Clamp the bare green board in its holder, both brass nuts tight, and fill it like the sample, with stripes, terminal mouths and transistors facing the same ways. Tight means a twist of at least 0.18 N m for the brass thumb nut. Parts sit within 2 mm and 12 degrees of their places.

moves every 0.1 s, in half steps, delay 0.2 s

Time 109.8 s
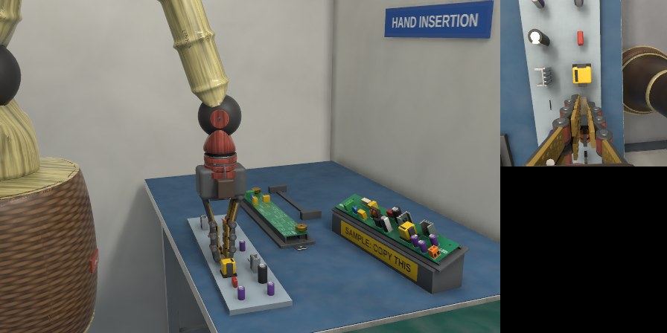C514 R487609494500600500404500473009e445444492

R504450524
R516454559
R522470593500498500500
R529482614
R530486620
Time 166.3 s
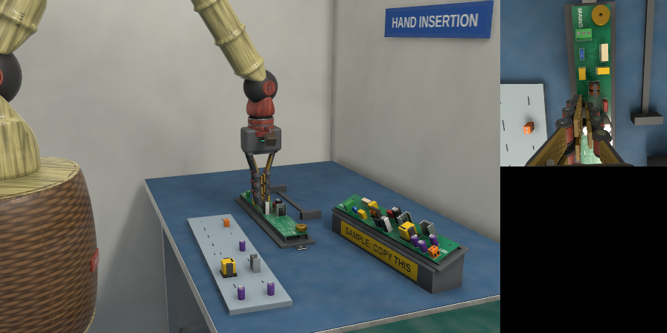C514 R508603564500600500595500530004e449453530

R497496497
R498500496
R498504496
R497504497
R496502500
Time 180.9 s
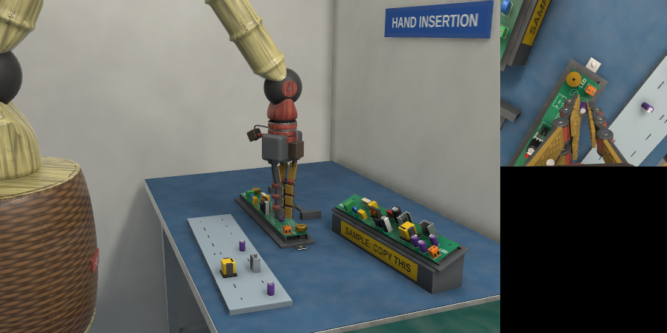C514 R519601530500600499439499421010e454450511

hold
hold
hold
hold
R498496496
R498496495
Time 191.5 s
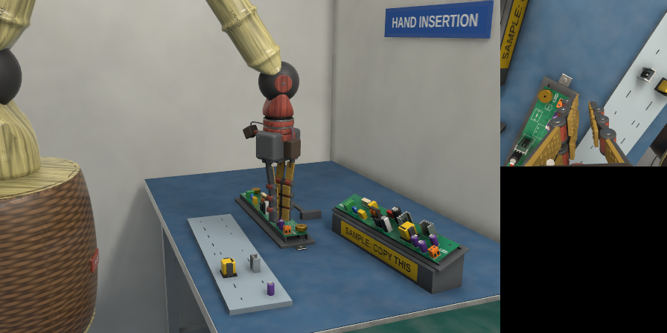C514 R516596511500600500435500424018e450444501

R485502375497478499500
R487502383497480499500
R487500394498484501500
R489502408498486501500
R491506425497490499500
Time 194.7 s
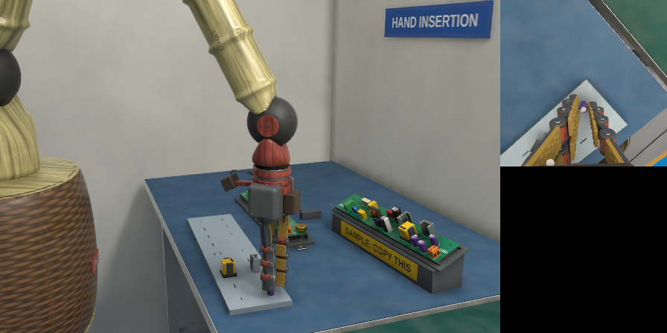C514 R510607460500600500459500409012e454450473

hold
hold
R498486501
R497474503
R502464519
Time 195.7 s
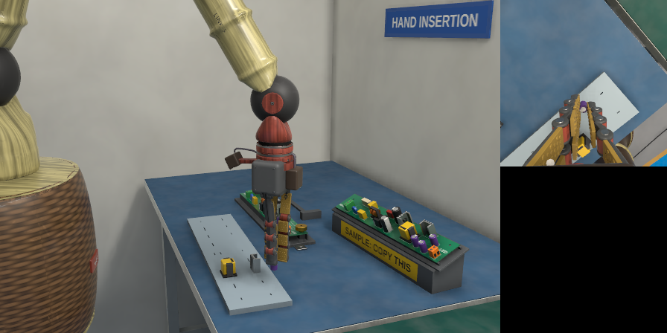C514 R513598472500600500459500409011e451445479

R523478624502498499500
R523476624502498499500
R525476623502498499500
R526480620503498501500
R523488610503498501500
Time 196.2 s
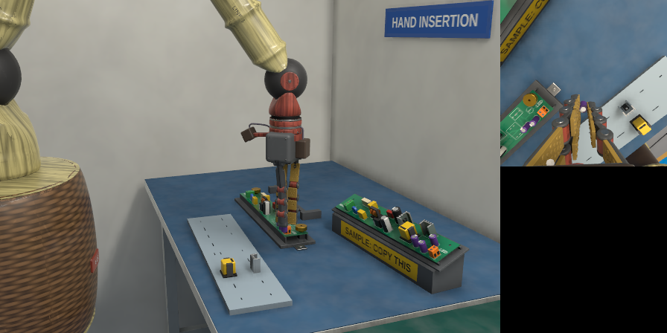C514 R519593506500600499461499408011e451444497

R519502595
R512524560
R506542528
R501544508
R500530500
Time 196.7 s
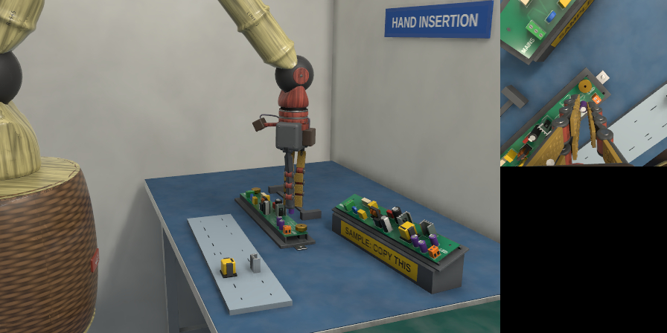C514 R524595531499600499462498408011e454449511

R497512497
R497502497
hold
hold
hold
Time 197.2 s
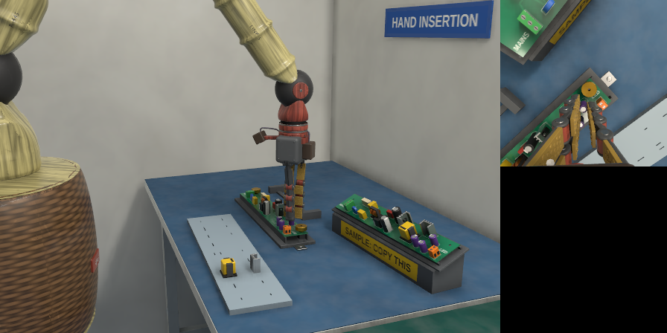C514 R525601531500600500462500408011e457453512

hold
R498496496
R498496495
hold
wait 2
R499502498499498498500
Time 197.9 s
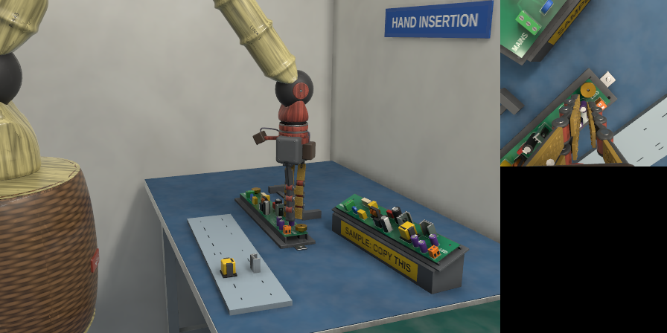C514 R525601531500600500462500408011e457453512

R497506499
R499504498
R502500499
R499498498502500499500
R498496495
R498500496
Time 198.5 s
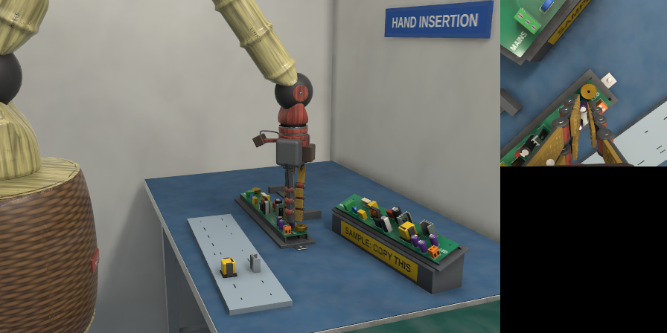C514 R525603531500600499462499407011e458454512

R497504499
hold
hold
R497500499500500500510
R497500499500500500505
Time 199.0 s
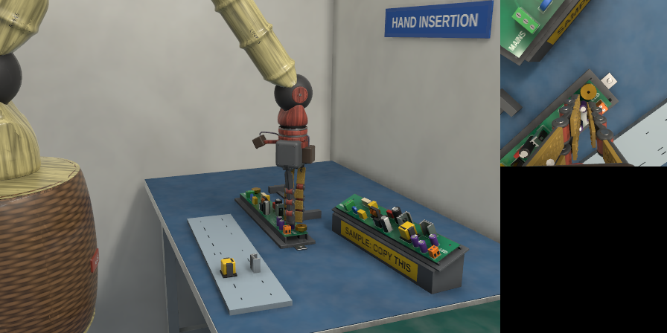C514 R525603531500600500462500407010e458454512

hold
hold
hold
R499492498
R499490498
R500484500
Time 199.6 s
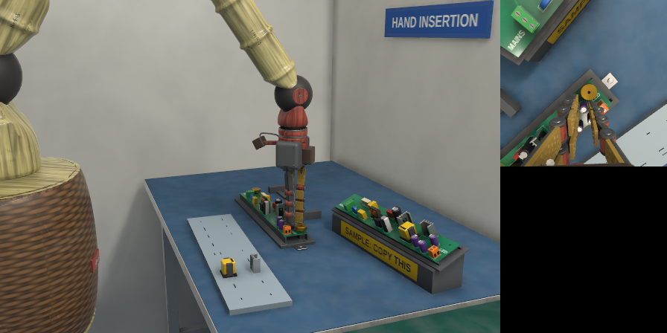C514 R525604531500600500462500407016e458455512

R497476497500500500510
R488468479500506500500
R478468455500516500500
R466478425500536500500
R454492402500556500500
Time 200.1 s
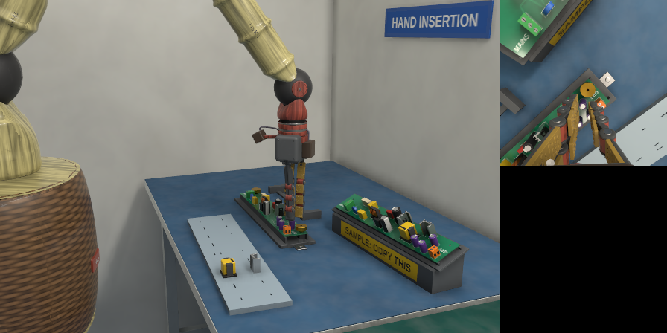C514 R524599530500600499461500408016e456451511

R447498388501570502500
R446498386500574500500
R451496395498568501500
R455498406498558501500
R463502422498544501500
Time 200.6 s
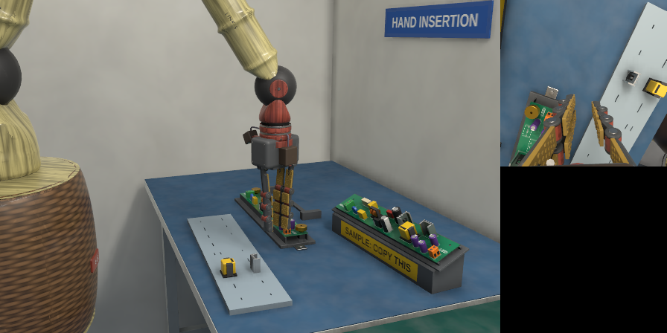C514 R513597504501600501420501440026e450444497

R472506438498532501500
R482512460498516501500
R489516481
R495510494498500501500
R497502499
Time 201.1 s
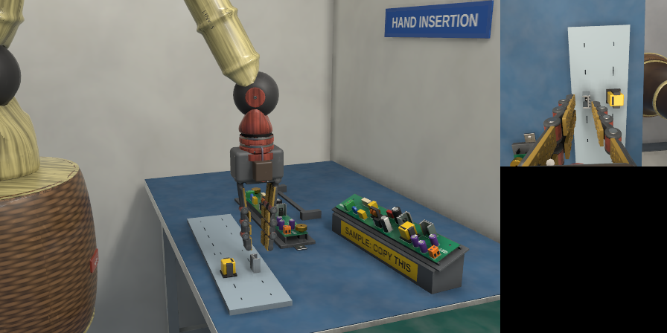C514 R504599484500600501404501473026e447442487

hold
hold
hold
hold
hold
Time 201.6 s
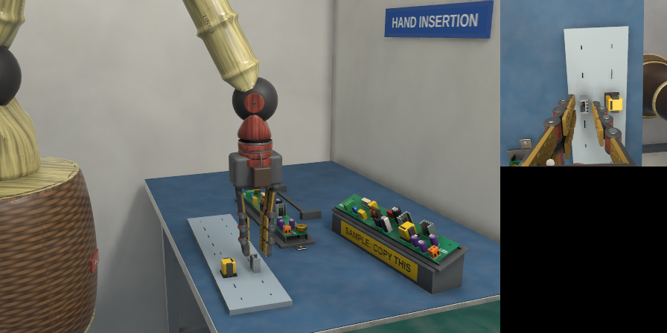C514 R504601484500600500404500473026e447443486

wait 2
R498504501
R498512501
R497518499
R499516498
R499512498
R497506499500500500482
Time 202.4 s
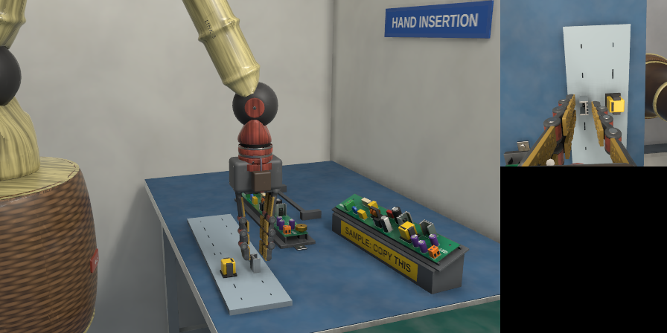C514 R504604484500600500404500473026e449445486

R497502499
hold
hold
hold
hold
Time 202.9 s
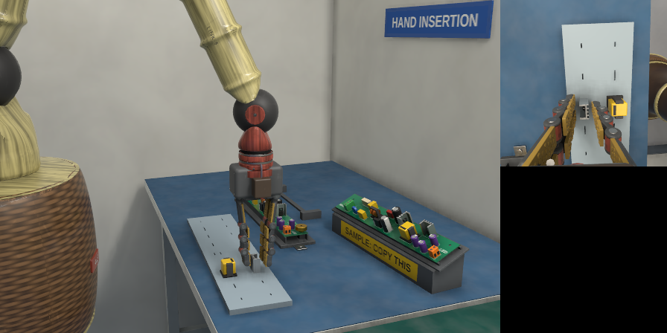C514 R504606484500600500404500473026e451447486

hold
hold
hold
hold
R498496501
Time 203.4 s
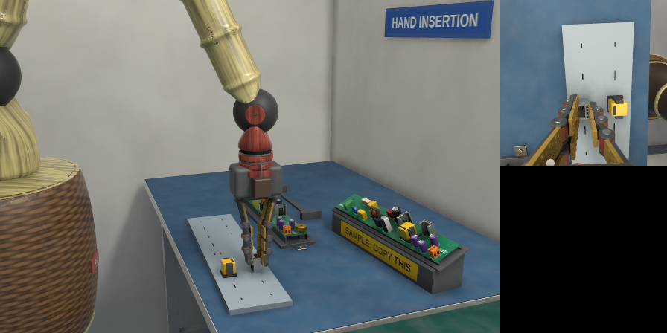C514 R504606484500600500404500473014e450447486

R498486501
R499474503500496500500
R505464515500480500500
R511462534500460500500
R520468548500432500500
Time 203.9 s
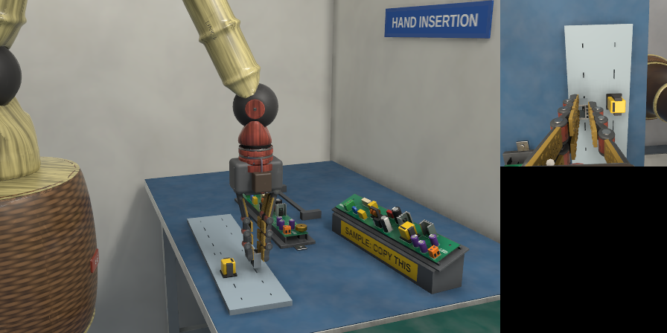C514 R504603485500600500405500470013e449445487

R521480556503410501500
R522486558503402501500
R522486554502400499500
R519486551502400499500
R518486549503400501500
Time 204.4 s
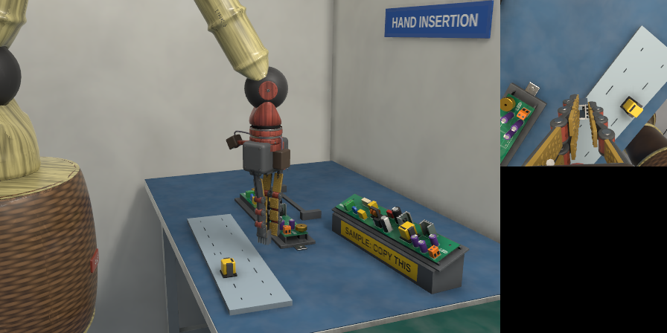C514 R510597499500600499449499414013e448443494

R518486549503400501500
R520486548502400499500
R520486548502400499500
R517486547502400499500
R518488549502400499500
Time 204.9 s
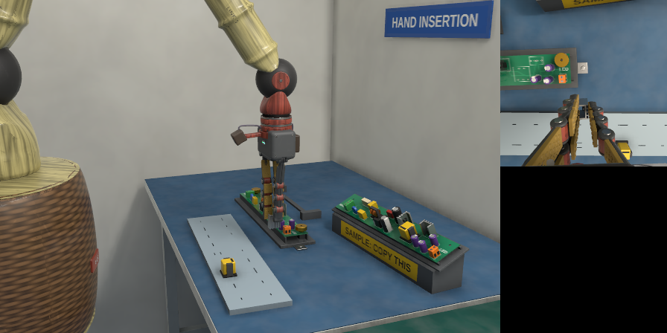C514 R515594513500600500540500409013e449443501

R518488549503400501500
R521486552501400502500
R520486555502400499500
R523492560502402499500
R523500560502410499500
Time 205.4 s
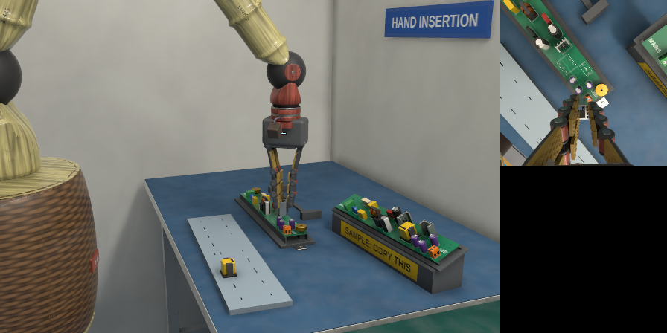C514 R521591527500600499598500479013e451445508

R519522546502446499500
R510542526502482499500
R502544510
R498530501
R497512497
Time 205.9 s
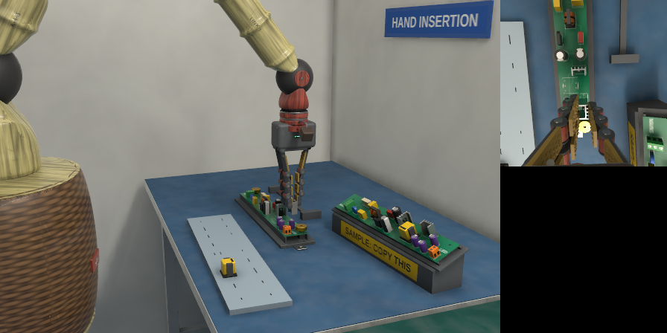C514 R526597540499600499595501531013e455452516

hold
hold
hold
R500502496
R500506496500498500500
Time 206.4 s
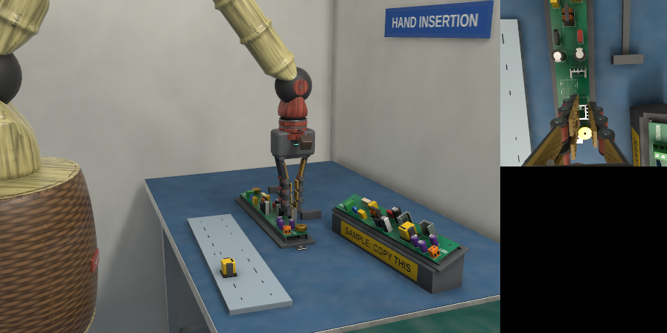C514 R525600540500600500595500531013e457454516

R498506496
R496500500
R498498501
R502496499
R499500498
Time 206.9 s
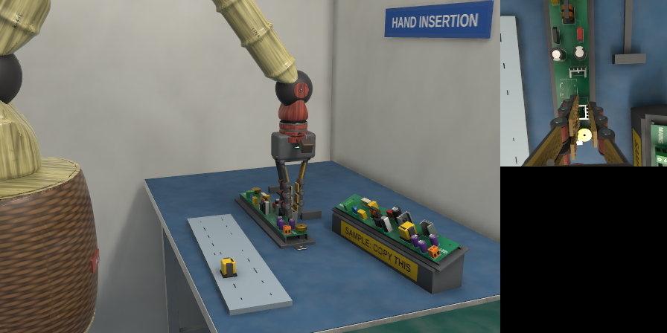C514 R525602539500600500595500531013e458455516

R497504497
hold
hold
R497500499500500500510
R497500499500500500505
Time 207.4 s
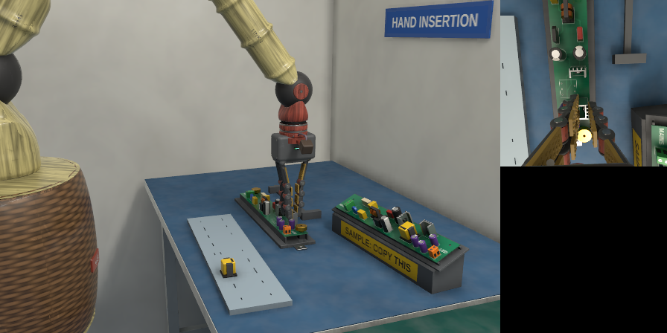C514 R526602539500600500595500531013e458456516

hold
hold
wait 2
R498492496
R498476496
R496458495500504500518
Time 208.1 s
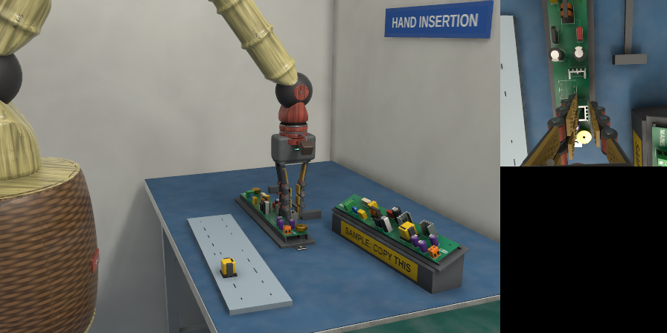C514 R526603540500600500595500531019e458456517

R486454480500520500500
R475464459500540500500
R463482442500568500500
R460494435500592500500
R460500435498602501500
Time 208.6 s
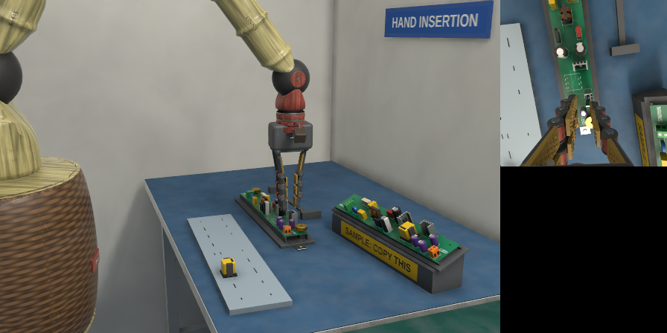C514 R523595535500600500599500516022e453449513

R463500438498602501500
R463500442498602501500
R463500442500602500500
R466498443500602500500
R463498442498602501500
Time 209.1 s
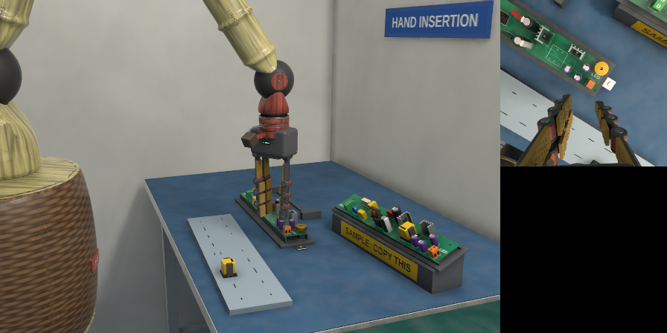C514 R513595519500600500573500432037e449444505

R464500444498602501500
R466500443498604501500
R465500441498604501500
R462500440498602501500
R461500438498602501500
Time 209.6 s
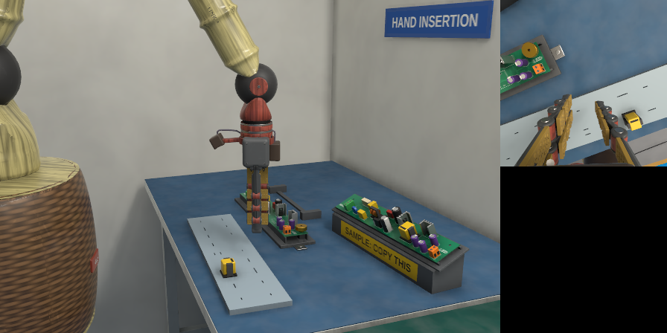C514 R504596503500600500485500401037e444440497

R461500437498600501500
R461504438498592501500
R464506444497578499500
R474514461500546500500
R486518480500516500500
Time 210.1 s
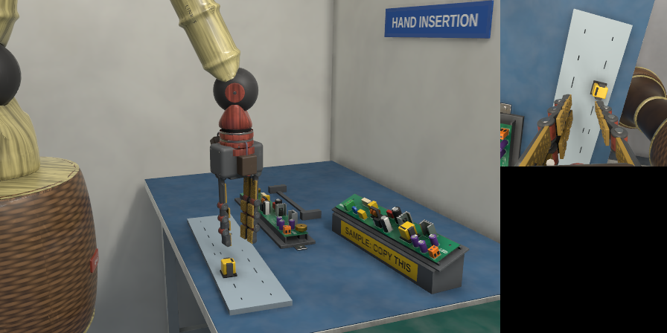C514 R494597487500600500411500454037e440438488

R494512492
hold
R497496499
hold
hold
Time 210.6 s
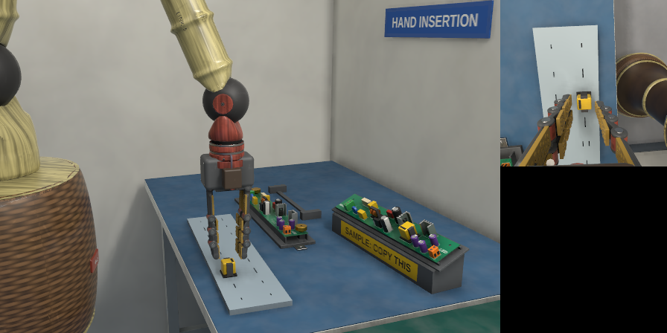C514 R491601481500600500404500473037e441439485

hold
R500506500
R500516500
R497520499
R497518499
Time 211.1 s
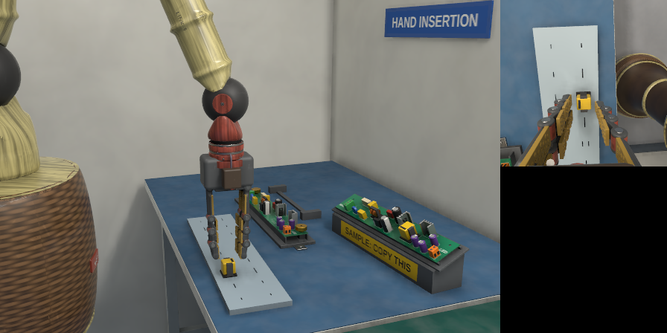C514 R491601481500600500404500473037e441440485

R497512499
R497510499499500498479
hold
R497500499500500500500
hold
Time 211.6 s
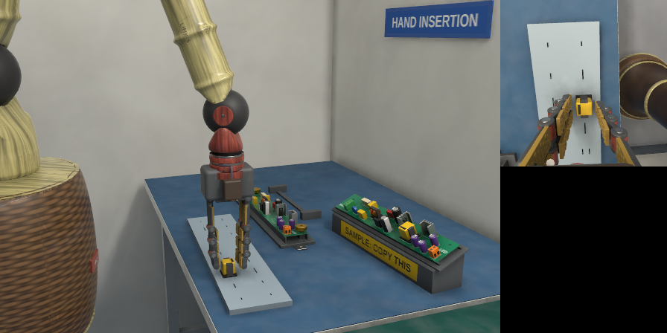C514 R491606481500600500404500473037e444443484

hold
hold
hold
hold
hold
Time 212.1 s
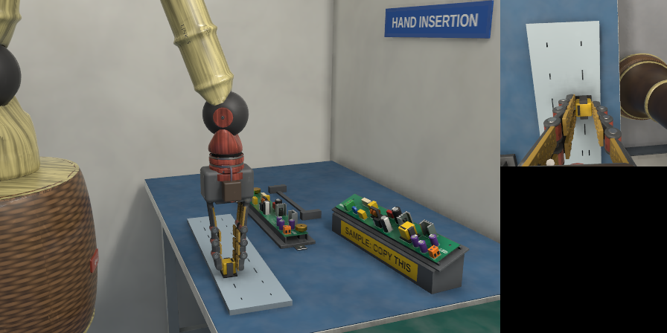C514 R491606481500600500404500473025e444443484

hold
R498494501
R498486501
R501474502500498500500
R507466516500482500500
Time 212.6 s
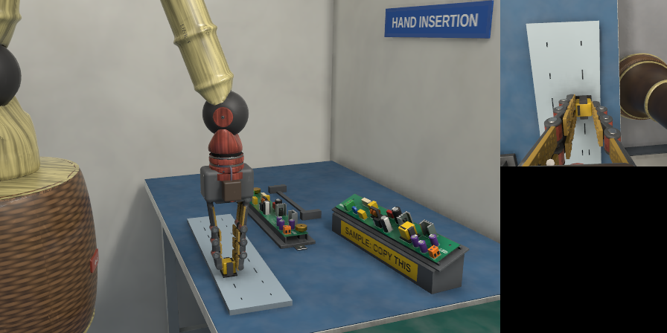C514 R491606481500600500404500473024e444443484

R514462535500462500500
R522470554500436500500
R527482565501414502500
R528488566503402501500
R528488562503402501500
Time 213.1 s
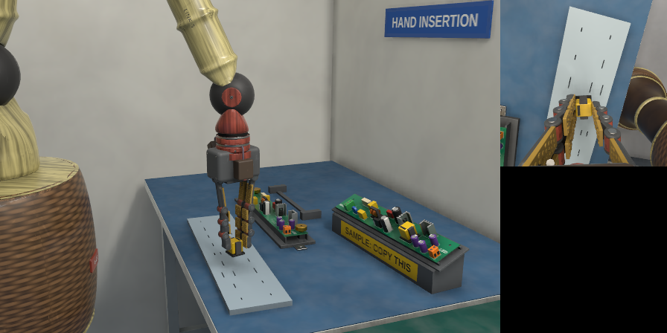C514 R494599490500600499420499440024e441439489

R525488557502402499500
R523490556502402499500
R523488556504402500500
R522488554503402501500
R524488553502402499500
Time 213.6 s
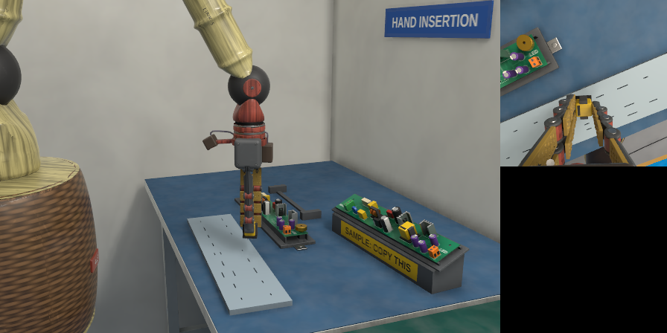C514 R502597507500600499500499400024e443440498

R522490554502400499500
R523488556503400501500
R523488556503402501500
R526486558502402499500
R525488561502402499500
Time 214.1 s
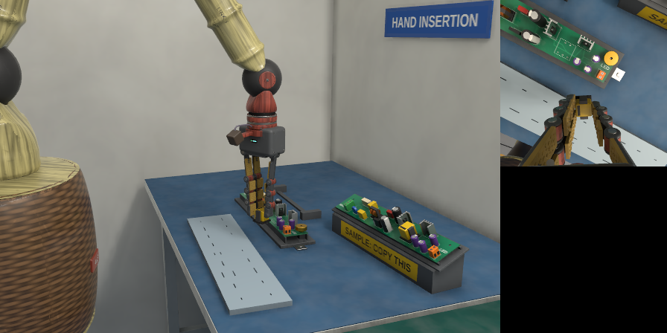C514 R508594523500600499580500441024e446442506

R527490565502402499500
R530496566502408499500
R522514554502438499500
R515532537502470499500
R508534518502490499500
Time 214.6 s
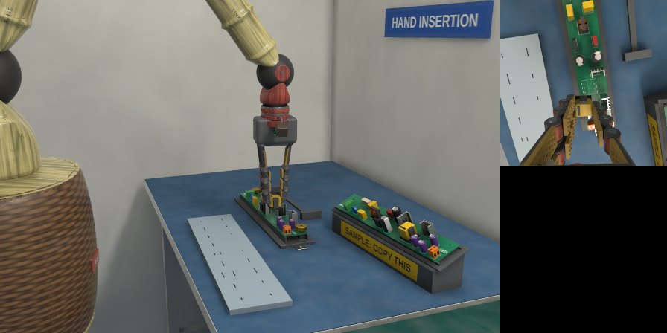C514 R516593540500600499597500524024e449446515

R502526504
R498512496
R497500497
hold
hold
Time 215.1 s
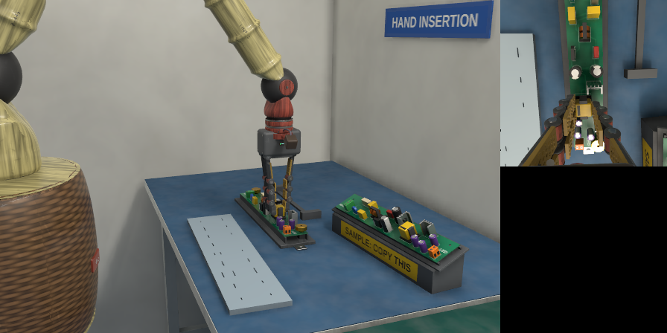C514 R518601544500600500595500531024e453452519

R498502496
R500506496
R498504496
R496500500
R497498499
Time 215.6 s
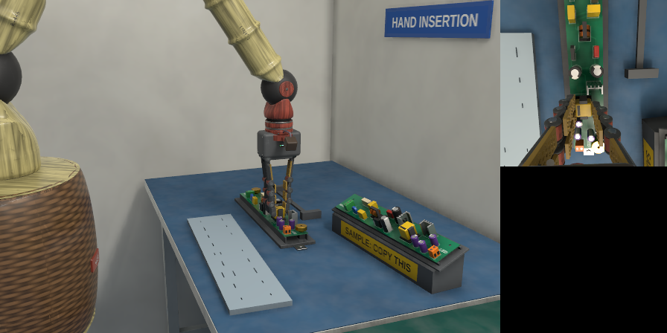C514 R518602544500600500595500531024e454453519

R499500498
R501502497
R498504496
hold
hold
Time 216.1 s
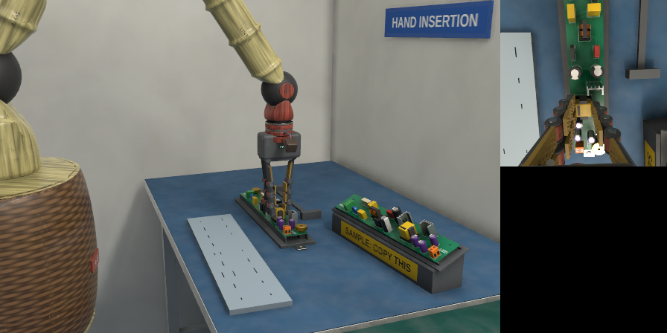C514 R518603544500600500595500531024e454453519

R497498499500500500510
R497498499500500500504
hold
hold
hold
hold
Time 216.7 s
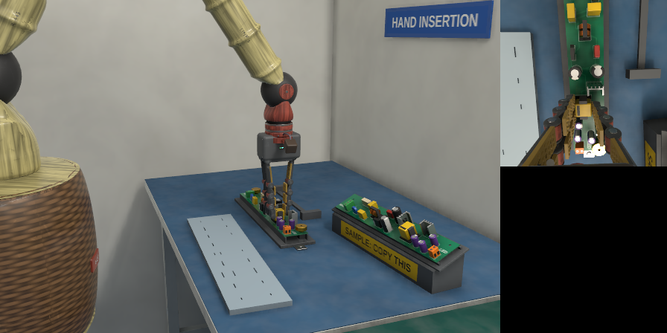C514 R518603544500600500595500531028e454454519

hold
hold
R499486498
R499464498
R499448498500500500540
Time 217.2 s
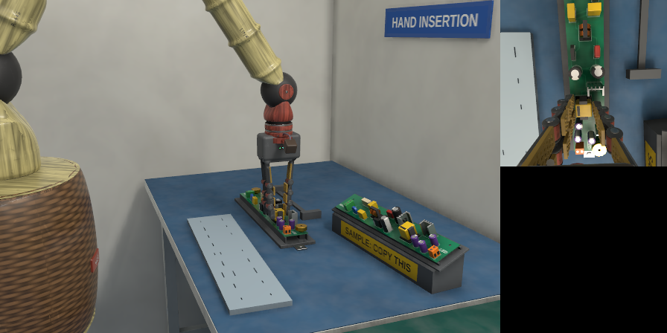C514 R517603544500600500595500531028e454453519

R497444499500500500540
R499438498500500500540
R499430498500500500540
R499428498500500500540
R497434499500500500536
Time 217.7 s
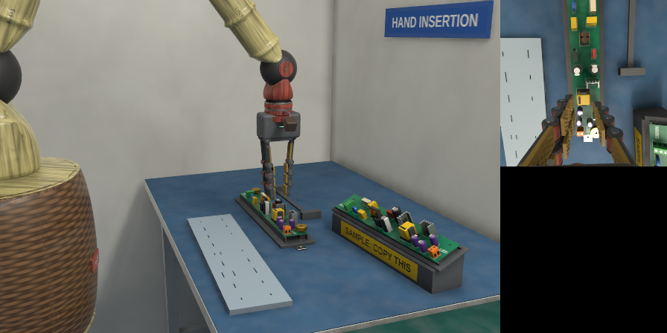C514 R518589544501600500595499531031e449446517

R499444498
R499454498
R499470498
hold
hold
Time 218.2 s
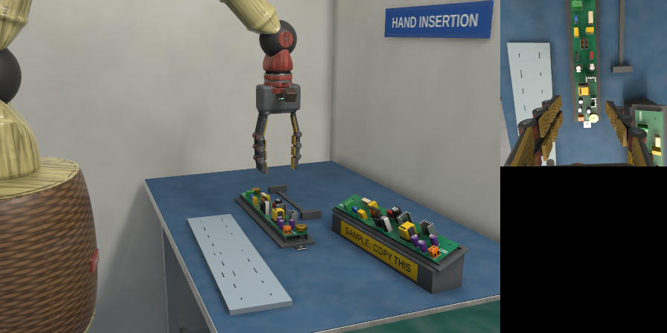C514 R518574544501600500595499531070e442438514

hold
hold
R497494497
hold
hold
hold
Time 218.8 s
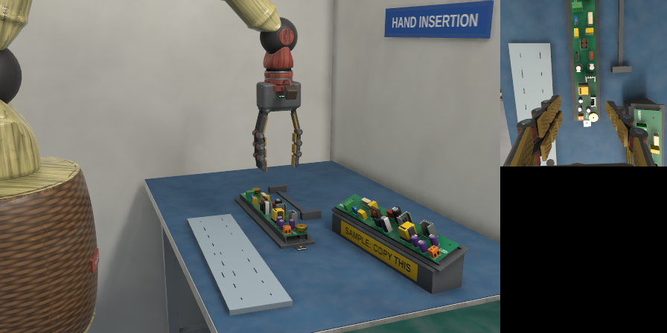C514 R518574544500600500595500531070e441438514

R499498498
hold
hold
hold
hold
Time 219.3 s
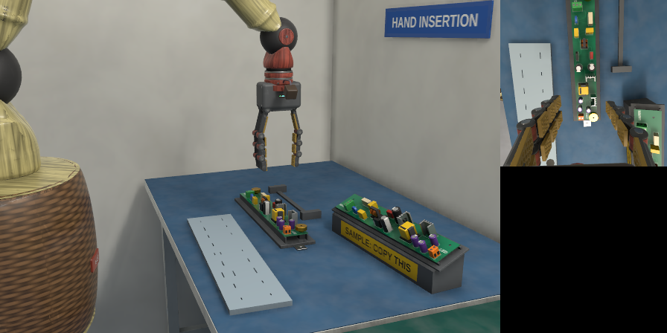C514 R518574544500600500595500531070e442438514

hold
hold
hold
hold
hold
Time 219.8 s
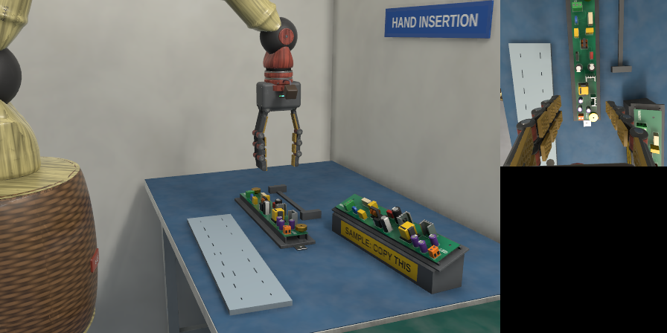C514 R518574544500600500595500531070e442438514

done
